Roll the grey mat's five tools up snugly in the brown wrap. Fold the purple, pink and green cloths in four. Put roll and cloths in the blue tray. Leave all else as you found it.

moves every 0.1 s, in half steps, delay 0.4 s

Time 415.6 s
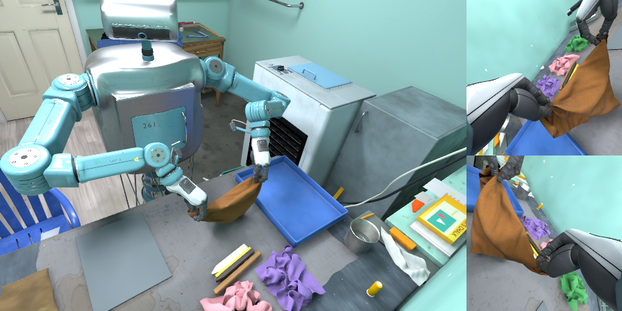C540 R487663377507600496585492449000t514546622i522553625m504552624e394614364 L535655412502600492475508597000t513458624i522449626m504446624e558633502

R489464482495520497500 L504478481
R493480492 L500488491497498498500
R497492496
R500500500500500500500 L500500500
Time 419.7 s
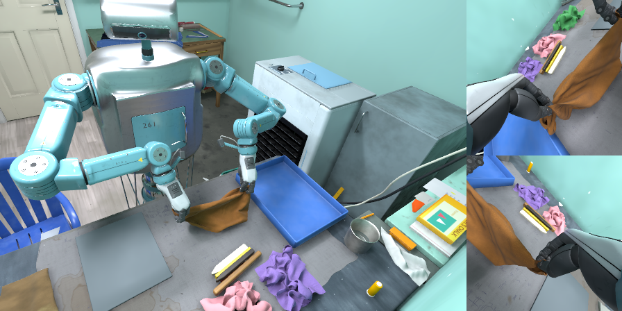C540 R472677386491599511563514424000t514546622i522553625m504552624e395621365 L525677420495599513466486593000t513458624i522449626m504446624e554641499

R481538530506504506500 L479536529508498502500
R489522519 L486520517
L494506506502500501500
hold
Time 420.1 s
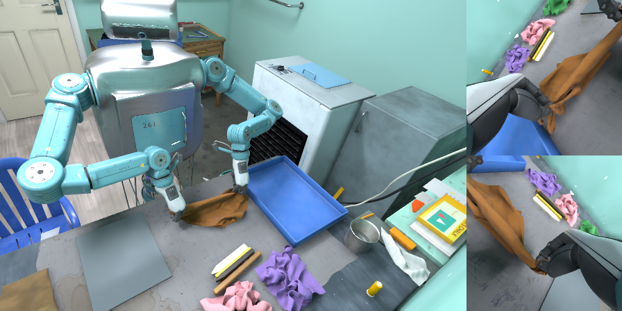C540 R466688395485597519561524425000t514546621i522553625m504552624e395627367 L519688429491597522464476590000t513458624i522449626m504446624e552645503

hold
hold
Lt504479490i497516492m500503498
Lt503495496i499501498m500495500
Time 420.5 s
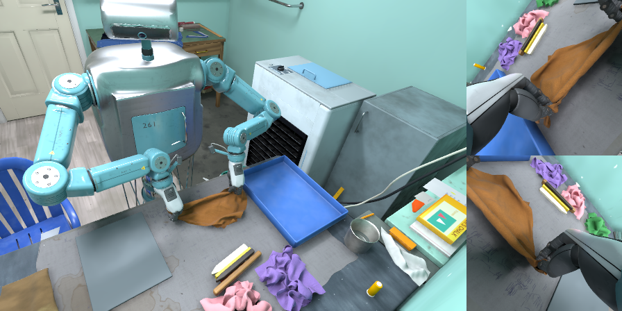C540 R464693400483596521559527424000t514546621i522553625m504552624e395631368 L516693433490596526464473589000t513458624i522449626m504446624e551647505

Lt502512500i499486500m500487501
Lt502518501i499481501m500486502
Lt502519502i499482500m500489502
Lt500510501i499492500m500495501
Lt500503500
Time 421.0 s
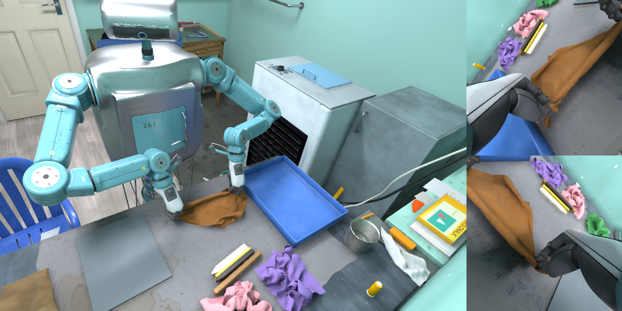C540 R464693400483596521559527424000t514546621i522553625m504552624e395631368 L516693433490596526464472589000t513458623i523449626m504445624e551647505

Li500501500
Lt500499500
hold
hold
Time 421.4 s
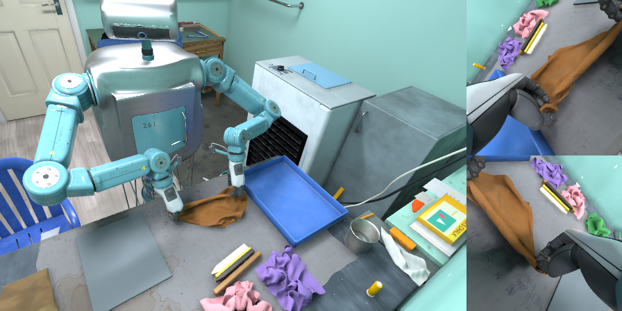C540 R464693400483596521559527424000t514546621i522553625m504552624e395631368 L516693433490596526464472589031t515476624i521430626m504431626e551647505

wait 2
L502484497497502498500
L504464493492502498500
L508452491490502497500
L511454485489504496500t500502500i500498500m500498500
L517466470487506495500t500507500i500493500m500493500
L523480455483506493500
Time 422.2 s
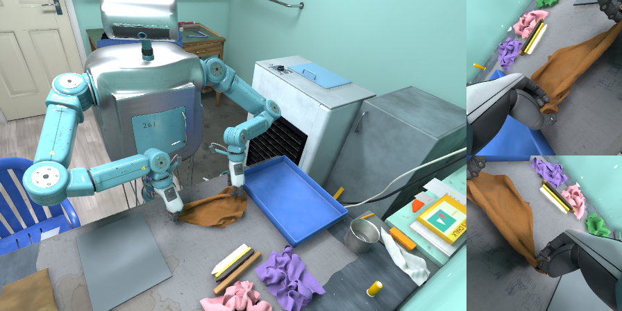C540 R464693400483596521559527424000t514546621i522553625m504552624e395631368 L516692432490596525464473589030t515476624i521431626m504430626e551646504

L523494439483506493500
L521502429482506495500e497506473
L520508424484504496500e495508465
L518510427487504495500
